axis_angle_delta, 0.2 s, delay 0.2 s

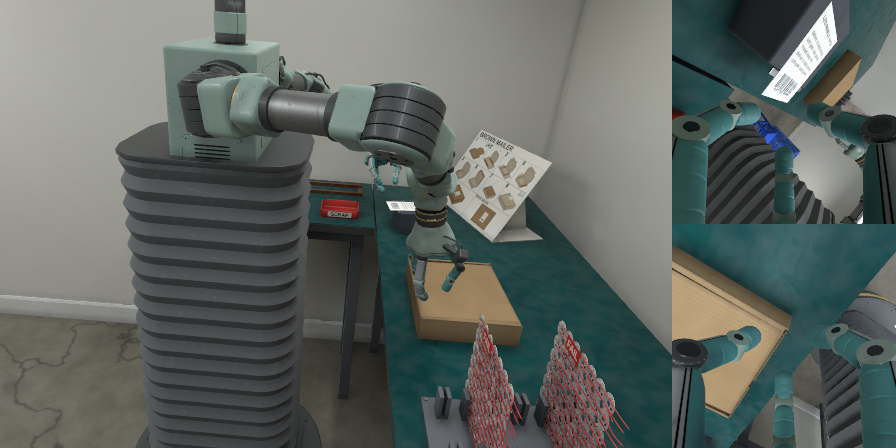R 470 -172 151, 14 6 -99, -99 0 -14, 46, tips 0 -31 147, 27 15 147, -27 15 147. L 409 513 130, 29 -73 -62, 92 3 39, 46, tips 0 31 147, 27 -16 147, -27 -15 147. Base. Camera 285 -1052 661, -2 91 -41, 100 5 7

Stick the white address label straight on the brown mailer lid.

right position: -0.1 0.0 0.0; rotation: 0.08 0.59 0.81 0.1; gripper: 4.6; index: 0.0 0.0 0.0; middle: 0.0 0.0 0.0
left position: 0.0 0.0 -1.1; gripper: 3.7; thumb: 0.0 -0.5 0.0; index: -0.4 0.3 0.0; middle: 0.4 0.2 0.0
base: 0.1 0.0 0.0
